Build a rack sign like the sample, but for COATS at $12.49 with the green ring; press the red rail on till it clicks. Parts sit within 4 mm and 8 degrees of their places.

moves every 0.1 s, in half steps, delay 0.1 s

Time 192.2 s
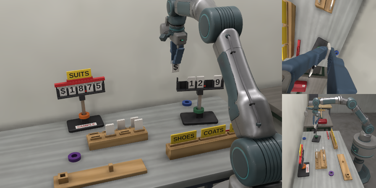C524 R536613588498599510474490596006e560549488

R535520507490524498500
R516532502494512497500
R502528498498504498500
R500516496
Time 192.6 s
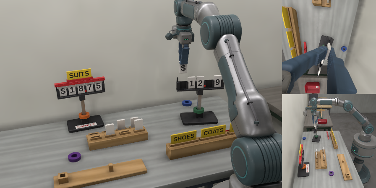C524 R544617590500600502492498600006e562555495

R500504496502500500500
hold
hold
hold
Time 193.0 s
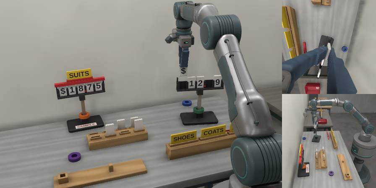C524 R545619590500600503493497600006e562555494

hold
hold
R496498494
hold
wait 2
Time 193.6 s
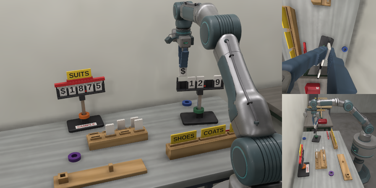C524 R544619590501600503493497600006e562555494

R500508498500502502500
R500520500
R500528500
R500526498502500500500
R500520496
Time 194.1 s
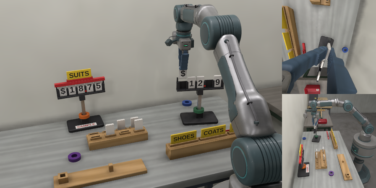C524 R544623591500600502494498600006e562556495

R500514496
R500520498
R498528498
R498532496
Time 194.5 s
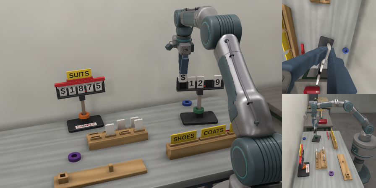C524 R544628591500600503494497600006e562555494

R498530496
R500520496
R500510498
hold
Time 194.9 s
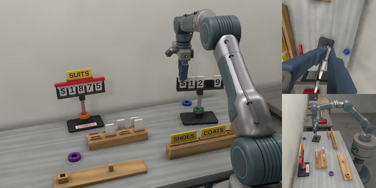C524 R544635591500600503494497600006e562556495

hold
hold
R500496496500500500513
hold
hold
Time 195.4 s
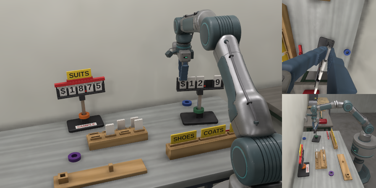C524 R544635591500600503494497600006e562556495

hold
R498498498
hold
R498488498
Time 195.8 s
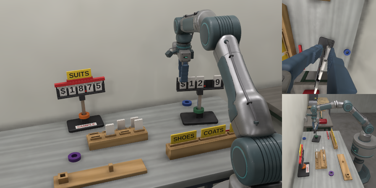C524 R544635591500600503494497600019e562556495

R500472500
R490456497502500500500
R472446492506498500500
R445458481514496503500
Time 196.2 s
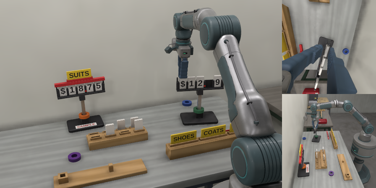C524 R543629591499600504494496600019e561556495

R420492473526494508500
R406522471531492510500
R404534472535490513500
R404538472531488511505
